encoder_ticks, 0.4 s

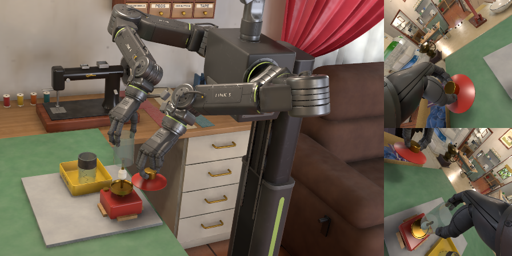R joints 103 14 -104 109 61 -63 76, 467 87 1107, 0 0 -100, 87 50 0, 52, tips 13 8 105, 20 72 105, 5 72 105, -9 36 47, -18 35 43. L joints 142 66 -147 130 61 -66 87, 467 303 1123, 0 0 -100, -94 -34 0, 25, tips 12 -20 105, 20 -58 105, 6 -57 105, -9 -36 47, -18 -35 43. Torso joints 829. Base. Camera 906 1367 1793, -41 -81 -42, -91 40 11
3217,2212,869,3291,2747,1336,2914,52,13,8,105,20,72,105,5,72,105,-9,36,47,-18,35,43,3664,2794,374,3525,2739,1302,3041,25,12,-20,105,20,-58,105,6,-57,105,-9,-36,47,-18,-35,43,829,0,0,2048

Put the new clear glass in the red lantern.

3148,2195,810,3277,2639,1369,2967,37,14,20,104,19,66,105,5,67,105,-9,35,48,-18,35,43,3666,2795,374,3526,2741,1301,3039,9,15,-39,100,18,-48,102,6,-49,102,-9,-36,46,-18,-34,43,828,0,0,2048
